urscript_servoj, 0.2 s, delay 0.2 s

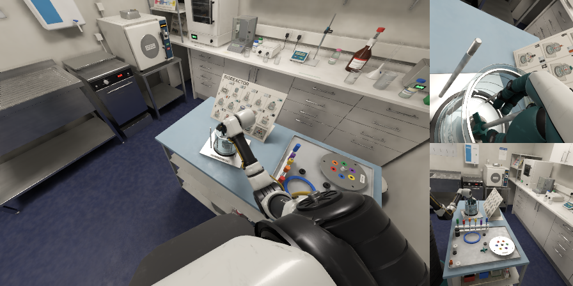R joints 17 17 102 14 -81 5, 520 -322 110, 0 0 -100, 100 -4 0, 29, tips 15 25 124, 24 68 125, 6 68 125, -10 41 63, -22 40 56. Torso joints 449. Base. Head -25 50. Camera 61 -37 688, 58 -27 -77, -42 -91 0
servoj([0.2931, 0.2933, 1.7718, 0.2517, -1.4102, 0.0925])
rq_move(179)
set_thumb([0.015, 0.025, 0.124])
set_index([0.024, 0.068, 0.125])
set_middle([0.006, 0.068, 0.125])
set_ring([-0.010, 0.041, 0.063])
set_little([-0.022, 0.040, 0.056])
set_torso([0.449])
set_base([0.000, 0.000, 0.0000])
set_head([-0.4368, 0.8714])

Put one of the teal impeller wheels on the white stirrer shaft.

servoj([0.2824, 0.3028, 1.7849, 0.2593, -1.4118, 0.0982])
set_index([0.023, 0.068, 0.125])
set_ring([-0.010, 0.040, 0.066])
set_little([-0.021, 0.040, 0.058])
set_base([0.000, 0.000, 0.0002])
set_head([-0.4347, 0.8715])
